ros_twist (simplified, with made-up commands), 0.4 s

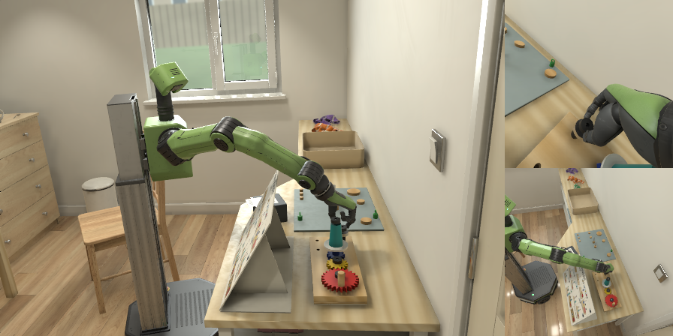R 579 -564 95, 1 3 -100, 100 -5 1, 11, tips 8 30 125, 20 65 125, 6 45 69, -11 41 61. Base. Camera 119 -1747 737, 14 94 -32, 98 -17 -6

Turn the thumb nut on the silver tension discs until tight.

twist: {linear: {x: -0.001, y: -0.002, z: -0.001}, angular: {x: 0.00, y: 0.00, z: 0.00}}
gripper: {position: 0.000}
thumb: {thumb_x: -0.007, thumb_y: -0.046, thumb_z: 0.011}
index: {index_x: -0.011, index_y: 0.046, index_z: 0.012}
middle: {middle_x: 0.000, middle_y: 0.000, middle_z: 0.000}
ring: {ring_x: 0.000, ring_y: 0.000, ring_z: 0.000}
cmd_vel: {linear: {x: 0.000, y: 0.000}, angular: {z: 0.000}}
